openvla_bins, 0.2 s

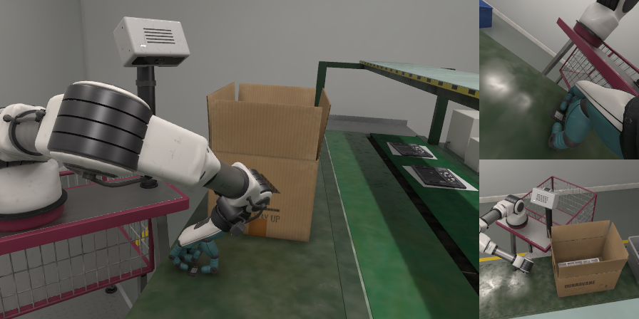R -101 256 818, -5 95 30, -99 -9 14, 17, tips 17 24 107, 17 69 108, 6 44 74, -10 40 66. Camera 496, 5 -95 -31

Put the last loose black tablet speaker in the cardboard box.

128 128 128 128 128 128 33 128 128 128 128 126 128 128 128 128 128 128 128
